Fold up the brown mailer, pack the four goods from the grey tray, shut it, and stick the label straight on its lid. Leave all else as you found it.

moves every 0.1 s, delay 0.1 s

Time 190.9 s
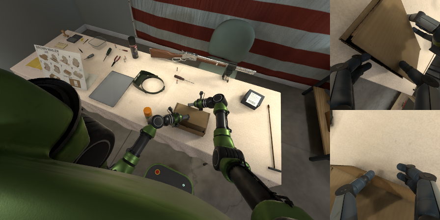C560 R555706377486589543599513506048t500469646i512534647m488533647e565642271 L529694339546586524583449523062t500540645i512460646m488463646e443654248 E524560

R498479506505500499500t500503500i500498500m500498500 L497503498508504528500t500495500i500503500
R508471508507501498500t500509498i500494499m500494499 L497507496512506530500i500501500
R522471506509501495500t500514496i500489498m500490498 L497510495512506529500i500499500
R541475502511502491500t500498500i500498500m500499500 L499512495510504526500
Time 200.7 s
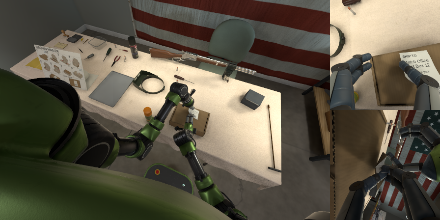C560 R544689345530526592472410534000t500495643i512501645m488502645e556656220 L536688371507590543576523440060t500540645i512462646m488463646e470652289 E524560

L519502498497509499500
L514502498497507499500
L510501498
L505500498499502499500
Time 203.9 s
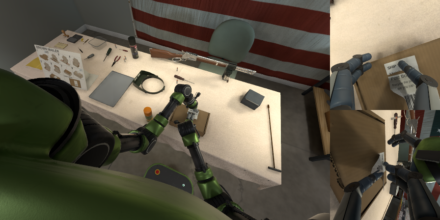C560 R543691347533547582514412545013t500484644i512514646m488514645e554656228 L547697371516592535568516428059t500539646i512462646m488463646e475650295 E524560

R501501501t500492501i500501501
R501499502t500495501m500500501
Rt500498501i500497500 Lt500504501
Rt500500501
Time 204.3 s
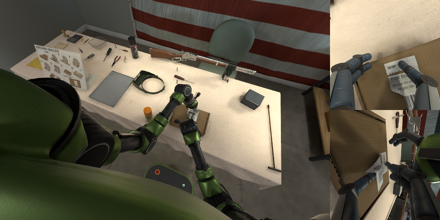C560 R543692347532550580517413547027t500474645i512518647m488517646e554656228 L547697371516592535568516428059t500539646i512462646m488463646e475650295 E524560

Rt500502501
Rt500503500
Rt500504500
Rt500504499
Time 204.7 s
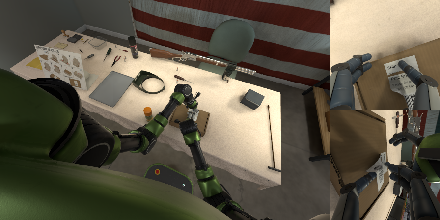C560 R543692347532550580517413547024t500476646i512517646m488517647e554656229 L547697371516592535568516428059t500539645i512462646m488463646e475650295 E524560

hold
Rt500503499
Rt500502500
R500498500t500502500
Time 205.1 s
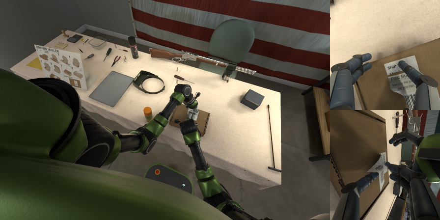C560 R543692347532550580517413547020t500479645i512517646m488517647e554656229 L547697371516592535568516428059t500539645i512462646m488463646e475650295 E524560

R500496499 Lt500504501
R500494499
R500494498
R499495497
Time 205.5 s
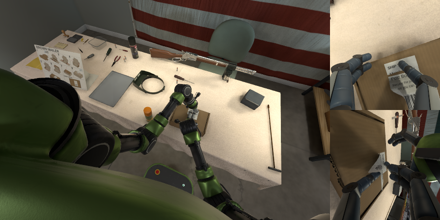C560 R543690347532550580517413547019t500481645i512517646m488517647e554656229 L547697371516592535568516428059t500539645i512462646m488463646e475650295 E524560

R499496495
R499496494t500499500
R498497493 Lt500504501
R497496492
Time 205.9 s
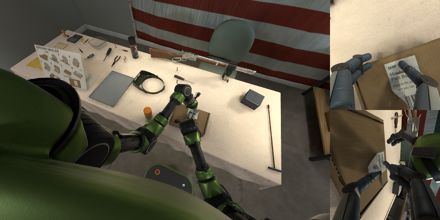C560 R543689346532550580517413547021t500479646i512517646m488517647e554656228 L547697371516592535568515428060t500539645i512462646m488463646e475650294 E524560

R496496491
R500499500t500503499 L500499499500500500500
R501499502t500505498
Rt500504499
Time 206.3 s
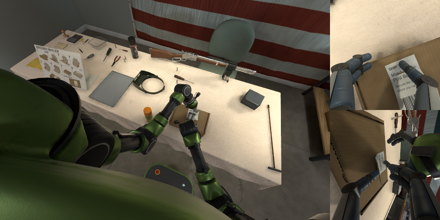C560 R543689344532550580517413547021t500479646i512517646m488517647e554656226 L546697370517593534568514428061t500541646i512462646m488463646e475650294 E524560

Rt500502500 L500500500
Lt500501500
Lt500499500
hold
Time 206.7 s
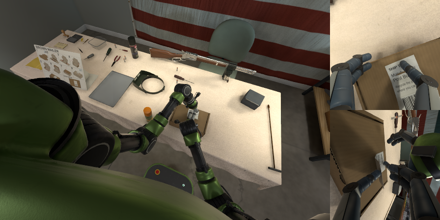C560 R543688345532550580517413547018t500482645i512517646m488517647e554656226 L546697370516592534568515428062t500542646i512462646m488463646e475650294 E524560

hold
R499501501492501504500 Lt500498499
R499504501484502508500
R499507501480502510500 Lt500498499
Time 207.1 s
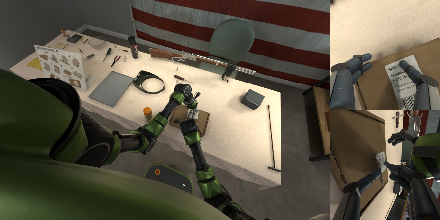C560 R543689345531554578519416551018t500482645i512517646m488517647e553656227 L546697370516592535568515428061t500541646i512462646m488463646e474650294 E524560

R498509499480501510500 Lt500498500
R497510498481500509500
R497510498482500507500
R497509498485499506500
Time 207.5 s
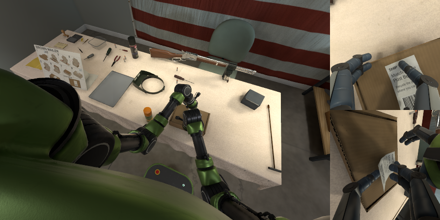C560 R542693344525574562529433568018t500482645i512517646m488517647e552655237 L546697370516592535568515428059t500539645i512462646m488463646e474650294 E524560

R497508498487499505500
R498506499490500505500
R499504499492500504500
R500502500494500502500
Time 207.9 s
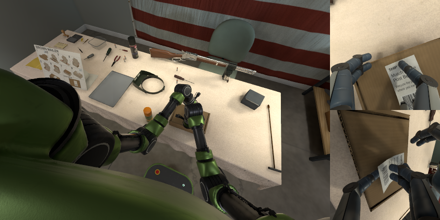C560 R541696344520584551532446578018t500482645i512517646m488517647e551653245 L546697370516592535568515428059t500539645i512462646m488463646e474650294 E524560

R500501500496500501500
hold
hold
hold
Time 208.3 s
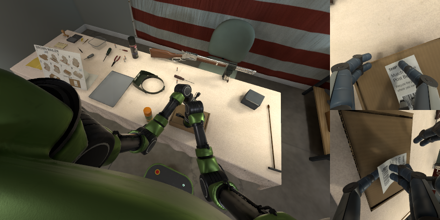C560 R541696344518586547533450580018t500482645i512517646m488517647e551652248 L546697370516592535568515428059t500539645i512462646m488463646e474650294 E524560

R503499496511500495500t500505500i500495500m500495500 Lt500501500
R505497494521501491500
R506498491526500489500t500505500m500495500
R506497492524500490500t500505500i500495500m500495500
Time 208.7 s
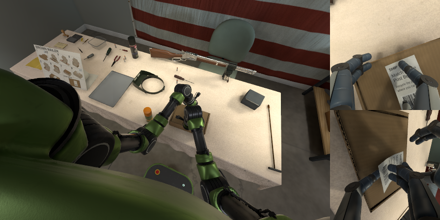C560 R542696343522581555531441575012t500485646i512514647m488514647e551654242 L546697370516592535568515428059t500539645i512462646m488463646e474650293 E524560

R505500493519499492500t500505500i500495500m500495500
R504501495515499494500t500505500i500495500m500495500
R501502497508500497500t500505500i500495500m500495500
R499501499503500500500t500502500i500498500m500498500
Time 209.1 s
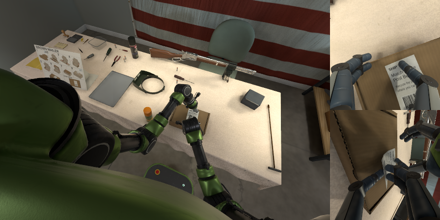C560 R544696342530561574523421556000t500491646i512508647m488508647e553656229 L546697370516592535568515428060t500539645i512462646m488463646e474650294 E524560

R499500500499500501500t500510495i500493497m500492496
R499499500498500501500t500519489i500486493m500485492
Rt500525484i500480489m500479489
hold
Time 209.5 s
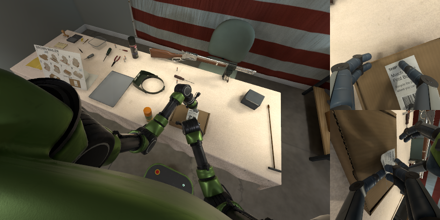C560 R544696342530561573523421556000t500493645i512507646m488507646e554656228 L546697370516592535568515428060t500539645i512462646m488463646e474650294 E524560

hold
R498500499500502500500
R497500500500504500500
R496499501500504500500t500522487
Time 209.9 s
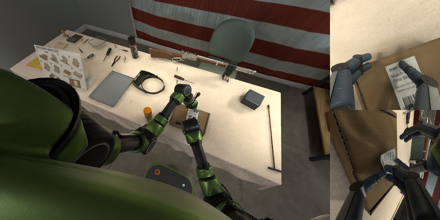C560 R544696342530561573524421557000t500495644i512506646m488506646e553656228 L546697370516592535568515428060t500539645i512462646m488463646e474650294 E524560

R496498501500504500500
hold
R498499500
hold
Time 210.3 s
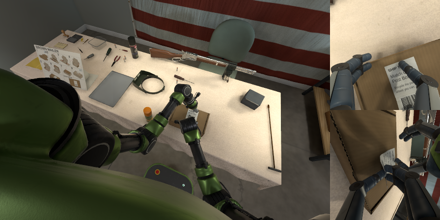C560 R543696342533561571526421556000t500495644i512506645m488506646e553656230 L546697370516592535568515428060t500539645i512462646m488463646e474650294 E524560

hold
L499501498
L499503497
L499505497
L498507497
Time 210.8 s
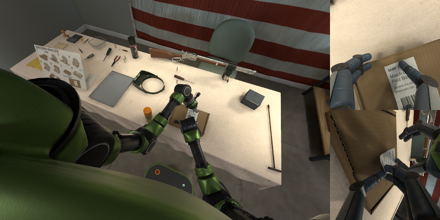C560 R542696343533561571526421556000t500495644i512506645m488506646e553656230 L546697370516592535568515428059t500539645i512462646m488463646e474650294 E524560

R499500500500502500500
R498500500500503500500 L498507498t500501501
R497500501500504500500
R497500501500504500500m500479489 Lt500502501
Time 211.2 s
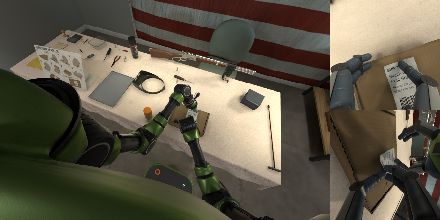C560 R542696343535561571527421555000t500495644i512505645m488506646e553656231 L547698370517592535568514428058t500537645i512462646m488463646e474650294 E524560

hold
Lt500504501
hold
hold
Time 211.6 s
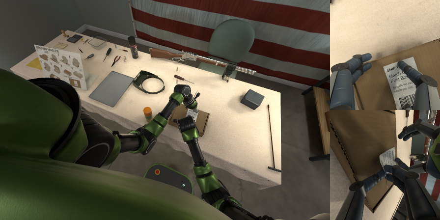C560 R542696343537561569529421554000t500495644i512505645m488507646e552656232 L547698370518592534568514428057t500537645i512462646m488463646e474650294 E524560

L496507497502500503500t500505501
R498500501 L495507494503500504500
R499501501 L493508490503501505500t500505501
L492508485501502505500t500505501
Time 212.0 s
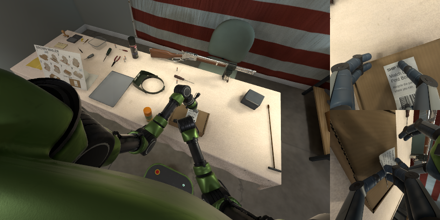C560 R542696343537562569529421554000t500495644i512505645m488507646e552656232 L546698370517592536568516428058t500538645i512462646m488463646e474650293 E524560

R499500501 L491508482499502505500t500506501
R499500501 L491508481498502505500
L492508483497501505500t500507501
L493509486497500505500
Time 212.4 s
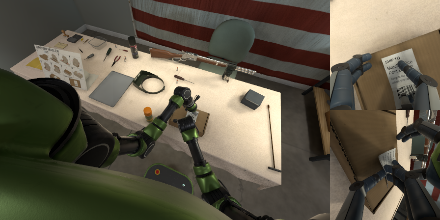C560 R542696343537562570529421554000t500495644i512505645m488507646e552656232 L544698365515593535566517427057t500537645i512462646m488463646e473652290 E524560

L494509490t500508501
L495509492498499504500
Lt500509501
hold
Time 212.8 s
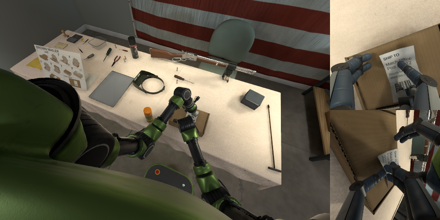C560 R542697343537562569529421554000t500495644i512505645m488506646e552656232 L543698362513594532567516428057t500537645i512462646m488463646e472652289 E524560

L497509495500501503500t500510501
Rt500521488m500478488
Lt500511501
hold
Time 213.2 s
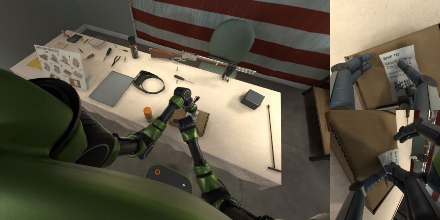C560 R542697343537562569529421554000t500495644i512505645m488506646e552656232 L543698362512594532567516428057t500537645i512462646m488463646e472652289 E524560

R501497501t500511495i500490496m500489495 L497508496t500512501
R502494502t500501500i500499500m500499500 L498506498
R502492503t500499500i500501500m500501500 L498505498t500513501
R502493502t500498500i500503500m500503500 L499504499
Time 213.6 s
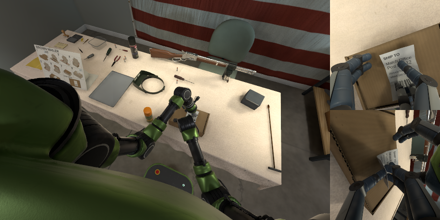C560 R542696344537562570529421554000t500493645i512506646m488507647e552656232 L543698362512594532567516428058t500538645i512462646m488463646e472652289 E524560

R501495500t500497499i500504499m500504499 Lt500512501
R500497498t500493499i500509500m500508500
R499499497t500492499
R499501497t500493500i500507501m500507501
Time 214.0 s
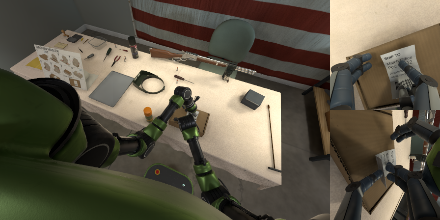C560 R543694344537561570529421554009t500485645i512512646m488512646e552655233 L543697363511594531567516427060t500540646i512462646m488463646e473652290 E524560

Rt500495500 L500505497
Rt500496500m500505500
Lt500509500
Rt500498501m500504500
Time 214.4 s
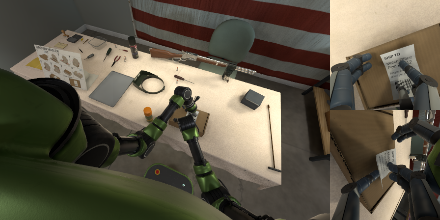C560 R542695344537561570529421554019t500480645i512516646m488516646e552656233 L543697363511594531567516427061t500541646i512462646m488463646e473652290 E524560

Rt500500501
Lt500508500
Rt500501501m500503501
R500500499499499501500 Lt500507500
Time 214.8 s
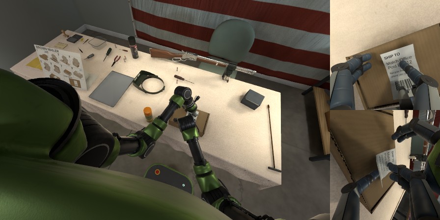C560 R542695344537561570529421554020t500480645i512516646m488517646e552656233 L543697363511594531567516427062t500541646i512462646m488463646e473652290 E524560

R498501497496495502500t500501501
R497502495493492503500 Lt500506499
R497502495492492504500t500501500m500502501 Lt500506500
R497502496491494504500m500500501 Lt500506500
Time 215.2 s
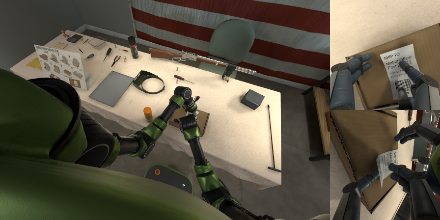C560 R542695343532566568528425560021t500480647i512516646m488519647e552656233 L543697363511594531567516427061t500541645i512462646m488463646e473652290 E524560

R497501496491497504500t500502499m500498500
R498500496491499504500 Lt500505500
R498499496492501504500t500502499m500498499
R499499497494502503500 Lt500503501
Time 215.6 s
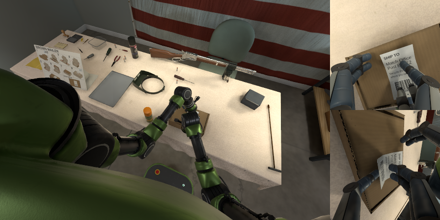C560 R541696342526574563529432568019t500481646i512516646m488518647e552655235 L543698362511594531566516427062t500542645i512462646m488463646e472652290 E524560

R499499497t500502498
Lt500502501
Lt500501501
hold
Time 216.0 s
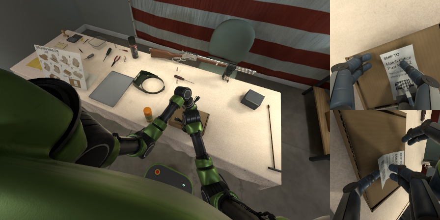C560 R541696342525576559531435570017t500482645i512516646m488517647e551655238 L543697362511594531566516427062t500542645i512462646m488463646e472652290 E524560

Lt500500501
Rt500499500i500502500m500501500 Lt500500501
R499497499503500498500t500491500i500509500m500508500 L498506500t500500501
R500494501507500495500t500489500i500508500 L497508502t500499501
R499494500507500494500t500490500 L497510503
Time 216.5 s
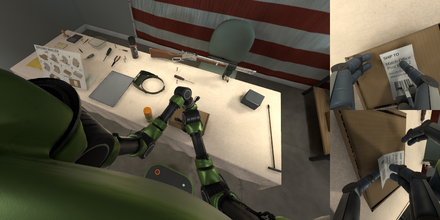C560 R541696342526576560531435569021t500480645i512519646m488519647e551655238 L543697362512594531566516427062t500541646i512462646m488463646e472652290 E524560

R498495497502500497500t500494500m500504500 L496511503
R498498495495500502500 Lt500498500
R498500495488500506500t500500499m500505501 L497511503t500497500
R499504495485500508500t500503500m500502500 L497511502t500496500
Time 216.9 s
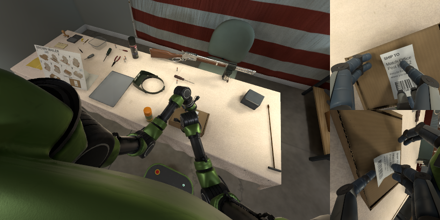C560 R541694342528573563528431567037t500470645i512525646m488524646e552655237 L543698363513595530566515427063t500542646i512462646m488463646e473651291 E524560

R497505494486500507500 Lt500495501
R497504495489500505500
R500500499492501504500 Lt500494501
R502497502494501503500t500501500 Lt500493501
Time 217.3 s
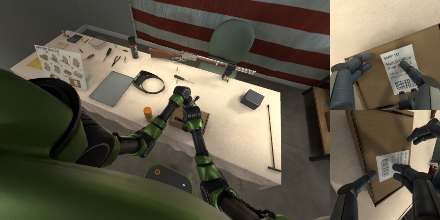C560 R540696340522584550533445577035t500473645i512525646m488525646e551654242 L543698363513595530566514426063t500542645i512462646m488463646e473651291 E524560

hold
Lt500492501
hold
Lt500491501
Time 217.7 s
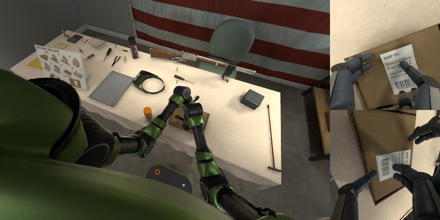C560 R540695340520587546535450579034t500474645i512525646m488526646e551653246 L543698363513595530566514426062t500542645i512462646m488463646e473651291 E524560

hold
Lt500491501
Lt500490501
R499501501
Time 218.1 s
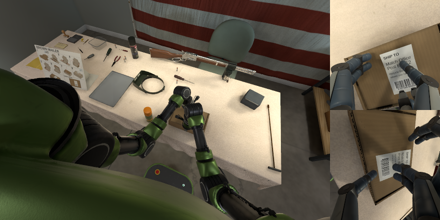C560 R540695340520587546535450579034t500474645i512525646m488526646e551653246 L543698363513595530566514426062t500541646i512462646m488463646e473651291 E524560

R499502502
Lt500490500
hold
hold
